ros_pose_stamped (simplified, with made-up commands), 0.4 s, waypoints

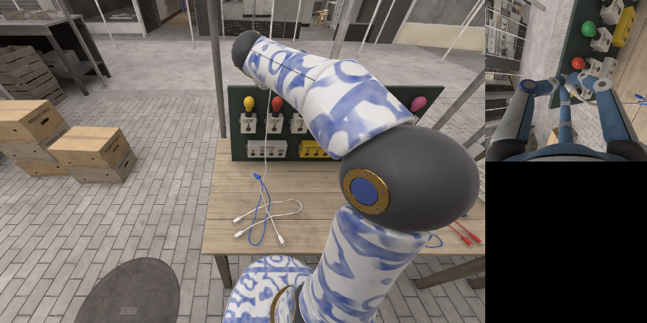R 625 49 531, 78 -35 -52, -47 22 -86, 10, tips 0 -10 144, 13 5 146, -14 6 146. Base. Head 0 46. Camera 20 151 775, 70 0 -72, 0 -100 0
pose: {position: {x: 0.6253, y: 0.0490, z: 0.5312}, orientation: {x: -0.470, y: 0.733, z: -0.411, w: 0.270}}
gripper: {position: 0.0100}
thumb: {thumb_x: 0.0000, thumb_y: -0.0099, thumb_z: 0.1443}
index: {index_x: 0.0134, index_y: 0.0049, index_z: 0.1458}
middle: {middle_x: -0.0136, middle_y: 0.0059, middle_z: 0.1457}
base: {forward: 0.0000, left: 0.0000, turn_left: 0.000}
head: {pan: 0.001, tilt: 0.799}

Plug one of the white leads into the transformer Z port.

pose: {position: {x: 0.6200, y: 0.0493, z: 0.5763}, orientation: {x: -0.435, y: 0.751, z: -0.426, w: 0.255}}
gripper: {position: 0.0000}
thumb: {thumb_x: 0.0000, thumb_y: -0.0077, thumb_z: 0.1433}
index: {index_x: 0.0026, index_y: 0.0026, index_z: 0.1408}
middle: {middle_x: -0.0041, middle_y: 0.0023, middle_z: 0.1413}
base: {forward: 0.0000, left: 0.0001, turn_left: 0.000}
